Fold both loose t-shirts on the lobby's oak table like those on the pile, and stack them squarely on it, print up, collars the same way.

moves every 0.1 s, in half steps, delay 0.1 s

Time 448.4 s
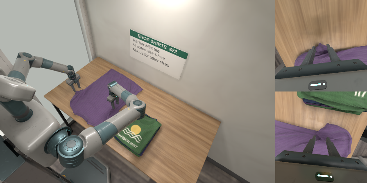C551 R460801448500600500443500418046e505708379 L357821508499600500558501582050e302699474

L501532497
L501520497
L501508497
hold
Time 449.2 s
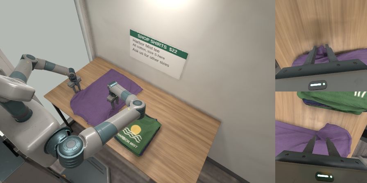C551 R460801448500600500443500418046e505708379 L357828508499600500558501582040e305703474

hold
hold
L499502496502500499490
L499502496502500499490
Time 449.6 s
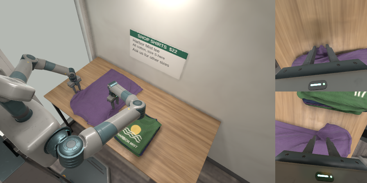C551 R460801448500600500443500418046e505708379 L357828508499600499558501582043e305703474

hold
L499502498502500499504
L499502498500500500496
hold
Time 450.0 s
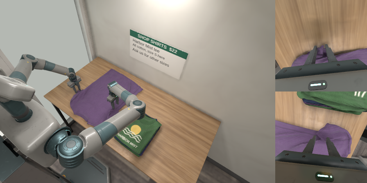C551 R460801448500600500443500418046e505708379 L357828508500600500558500582037e305703474

hold
hold
hold
L499502496502500499492
hold
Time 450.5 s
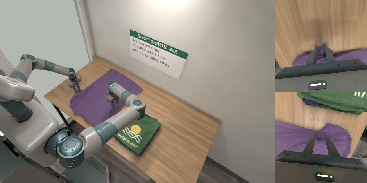C551 R460801448500600500443500418046e505708379 L357828508500600499558501582030e305703474

hold
hold
hold
L499502498501500502494
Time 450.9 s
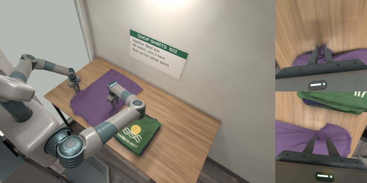C551 R460801448500600500443500418046e505708379 L357828508500600499557501582022e304703474

hold
hold
hold
L499502498502500499493
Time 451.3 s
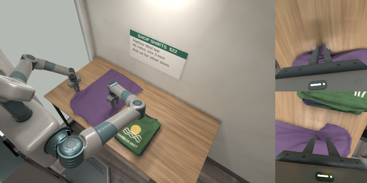C551 R460801448500600500443500418046e505708379 L357828508499600499557501582017e305703474

hold
L499502496502500499495
L499502496500500500495
hold
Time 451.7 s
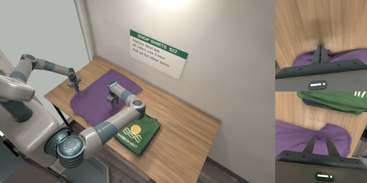C551 R460801448500600500443500418046e505708379 L357828508500600500557500582004e305703474

hold
hold
L500502496503500501490
hold
hold
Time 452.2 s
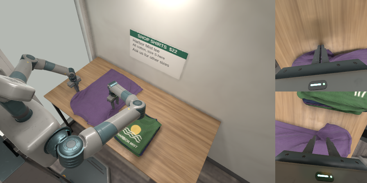C551 R460801448500600500443500418046e505708379 L357828508500600499557501582004e304703474

L501502497500500500500
hold
L499502498
L496496500499500498500
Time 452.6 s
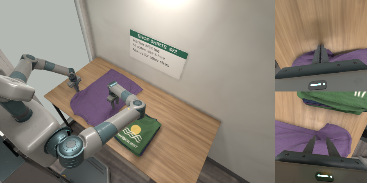C551 R460801448500600500443500418046e505708379 L357828508499600500557500582004e305703474

L490488502499500496500
L481476507495500491500
L474462510491500488500
L471448513491500486500
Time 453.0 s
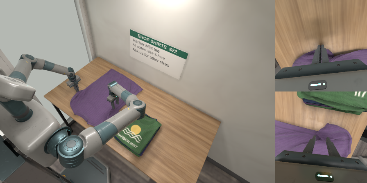C551 R460801448500600500443500418046e505708379 L356828509501600499557500582004e303702473

L469440514491500486500
L472438511493500488500
L479438506495500491500
L489436500
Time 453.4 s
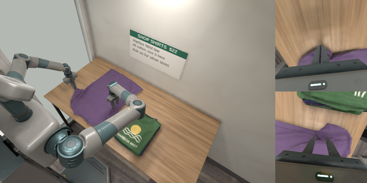C551 R460801448500600500443500418046e505708379 L351819511509599494557500582004e294699471

L499432492
L508426482501502502500
L515420477e485460499
L520418473501500504500
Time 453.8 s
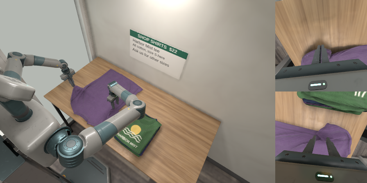C551 R460801448500600500443500418046e505708379 L350809511511599493557500582004e289694469

L521418471502500506500
L523424470
L522432473502500506500
L519446476
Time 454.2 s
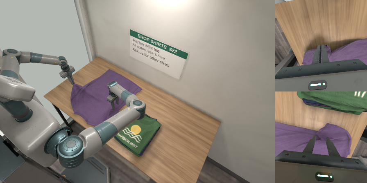C551 R460801448500600500443500418046e505708379 L353796507508599494557500582004e286687469

L514460482
L508476488
hold
hold
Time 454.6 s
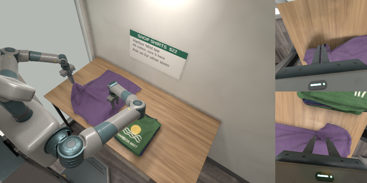C551 R460801448500600500443500418046e505708379 L356790504507600495557501582004e285685469

hold
L501496497
hold
hold
hold
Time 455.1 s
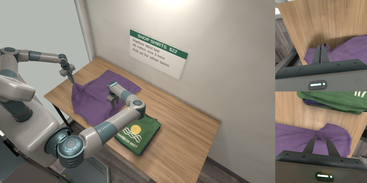C551 R460801448500600500443500418046e505708379 L356789504507600494557501582004e285685469

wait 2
R503498497 L505494492
R507498495 L513492484503500501500
R512496493 L527486475503500503500
R519496493 L540482464
R526494490 L551478455504500505500
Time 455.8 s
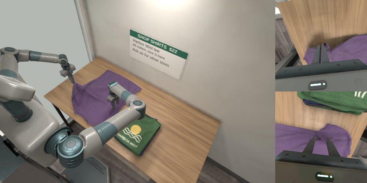C551 R461801448500600500443500418046e505708379 L357789503507600495557500582004e285684469

R533494490 L561476447504500505500e542486521
R536494488 L568476442505500507500
R538494488 L571476439503502507500
R540494487 L571480439503502507500
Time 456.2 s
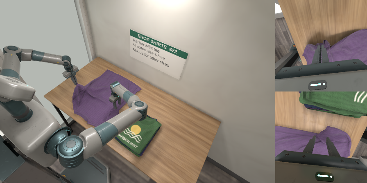C551 R465801447500600500443500418046e508707377 L367785496504600498557500582004e291683471

R542492486 L569486440505500507500
R541492484 L569494440505500507500
R541492484 L567502440505500507500
R537494486 L569512440505500509500
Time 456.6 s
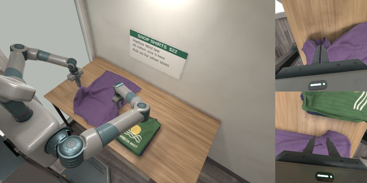C551 R471800446500600500443500418046e511706373 L377783488500600499557501582004e301682475

R536494487 L571520439508500510500e603514523
R532496488 L573528438508500510500e615516521
R528496489 L571534439508500510500
R521496492 L568538442508500510500
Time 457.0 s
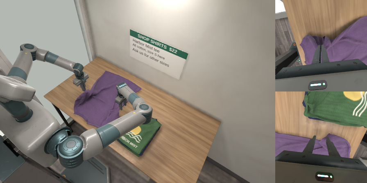C551 R478799444500600500443500418046e514705370 L389786478494600503557501582004e315684479

R515496494 L563540446508500510500
L556544451508500510500
L551550455508500510500
R501498497 L550560458507500508500
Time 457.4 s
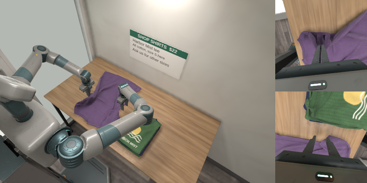C551 R481799443499600500443500418046e515705369 L400793469488599508557501582004e333688481

L549568460507502508500
L546570463505502509500
L539566466505500509500
L531554473505500507500e569540480
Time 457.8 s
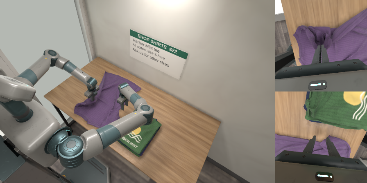C551 R481799443500600500443500418046e515705369 L407802464484598511557501582004e348696479

L522540479
L512524487503500501500
hold
hold
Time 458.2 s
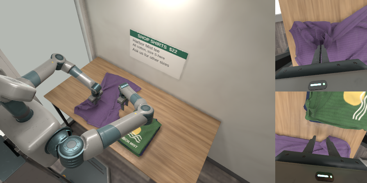C551 R481799443499600500443500418046e515705369 L412811460480597513557501582004e357702476

hold
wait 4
L500498496
L500498494 B501500501
L501498491 B502500502
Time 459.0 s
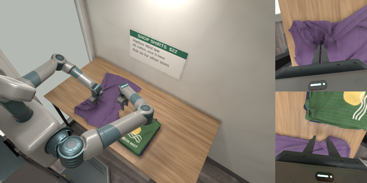C551 R481799443499600500443500418046e515705369 L412811460480597513557500582004e357702476

L502498489500502500500 B504501503
R499498498 L503498486 B505501503
L503498484 B505501504
L504498482500502500500 B506502505
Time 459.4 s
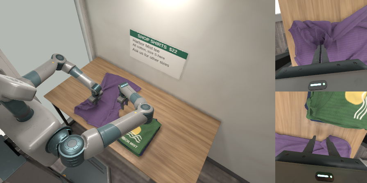C551 R481799445499600500444500417046e516705371 L412811460480597513557500582004e357702477

L504498477500504500500 B507502505
L505498474 B508502506
L507500472500504500500 B509502507
L508498469500504500500 B510502507
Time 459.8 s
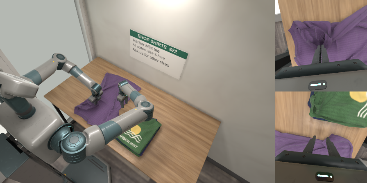C551 R480799449500600500445500416046e516705376 L412811460480597513557500582004e358703479

L507498467500504500500 B510502508
L507498463500504500500 B511503509
L509498460500504500500 B512503509
L510500460500506500500 B512503509
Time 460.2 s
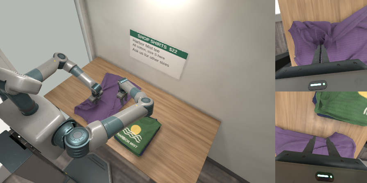C551 R479799456499600500447500415046e516705384 L412811461480597513557500582004e358704482

L510500458500506500500 B513503510
L511498455500506500500 B514503511
L513498455500506500500 B514503511
L512498453500506500500 B515504511
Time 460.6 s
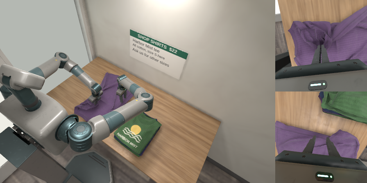C551 R477799463499600500449500414046e517705393 L412811461480597514557500582004e359705486

L513498450500506500500 B515504512
L513498448500506500500 B516504512
L511498449500506500500 B516504513
L512498446500508500500 B516504513
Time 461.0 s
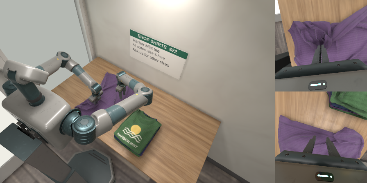C551 R474799473499600500452500412046e516705405 L412811461480597514557500582004e361707490

L514500448500508500500e538506488 B516504513
L514498446500508500500 B517504512
L514498446500508500500 B517504513
L514498446 B517504513
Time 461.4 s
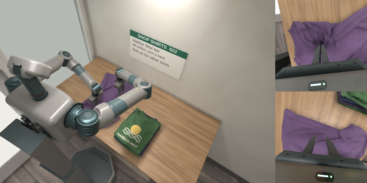C551 R471799485499600500456500410046e516705417 L412811461480597514557500582004e363709494

L514498446500506500500 B517504513
L514498446500506500500 B517504513
L513498444500508500500 B517504514
L513498444500508500500 B517504513
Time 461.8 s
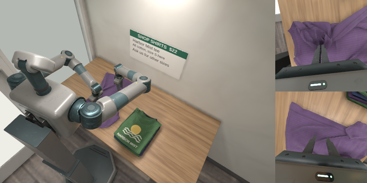C551 R467799496499600500460500408046e515705429 L412811461480597514557500582004e365711499

L514498446500508500500 B517504513
L514500448500506500500 B516504512
L513500448500506500500 B516504512
L511498449500506500500 B516503512
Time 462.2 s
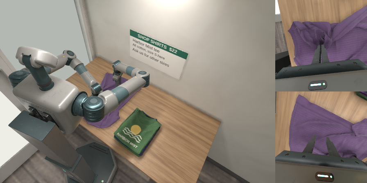C551 R464799505499600500463500407046e513705442 L412811461480597514557500582004e367713502

L511498449500508500500 B515503512
L511498451 B514504512
L511498451500506500500 B514504511
L510498453500506500500 B514503511
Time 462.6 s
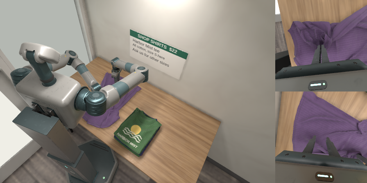C551 R460799514499600500466500406046e511705453 L412811461480597514557500582004e369716506

L510498458500506500500 B513503510
L512500459500506500500 B513503510
L510500460500506500500 B512503509
L509500460 B511502509
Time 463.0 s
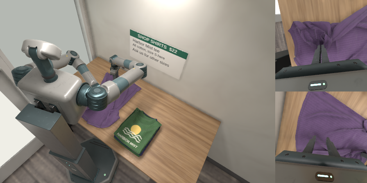C551 R455799524499600500470500405046e510705463 L412811461480597514557500582004e370718508

L506498466500504500500 B510502508
L506498466500504500500 B510502507
L506498470500504500500 B509502506
L507498472 B508502506
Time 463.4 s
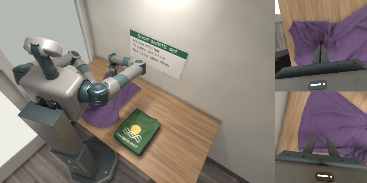C551 R452799530499600500472500404046e508705470 L412811460479597514557500582004e372720510

L505498474500504500500 B507502506
L504498477 B506502505
L502498482 B505501504
L503498484499502498500 B504501503
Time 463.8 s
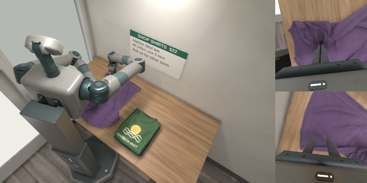C551 R450799534499600500474500404046e507705476 L413811460479597514557500582004e373721511

L503498486 B503501503
B502501502
L499498492 B502500501
hold
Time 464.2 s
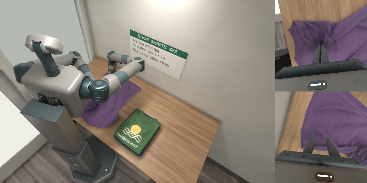C551 R449799536499600500474500403046e506705478 L413811460480597514557500582004e373722512

hold
L499500498
hold
hold
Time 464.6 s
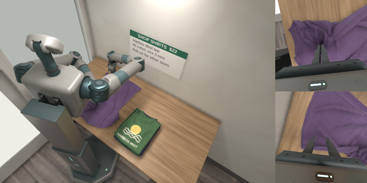C551 R449799536499600500474500403046e506705478 L413811460480597514557500582004e373722512

R497498499500498500500 L496498500
R496500501500496500500 L496496501
R493502505499492498500 L495496504
R491504510501488497500 L494494507
